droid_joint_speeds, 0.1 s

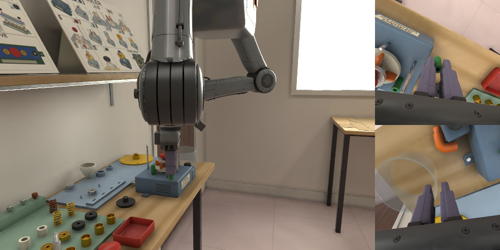R joints -30 19 -31 124 28 -89 23, 210 -164 102, 0 0 -100, 26 97 0, 15. L joints -13 34 -67 124 17 -88 69, 124 86 98, 1 1 -100, -26 96 1, 13. Torso joints 579. Base. Camera -174 819 383, 31 -93 -19, -95 -31 -1

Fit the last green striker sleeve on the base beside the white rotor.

[0.02, -0.01, 0.00, -0.01, 0.00, -0.01, 0.00, 0.84, 0.43, -0.61, -0.29, -0.26, -0.12, -0.45, 0.29, 1.00, 0.000, 0.000, 0.000, 0.00]
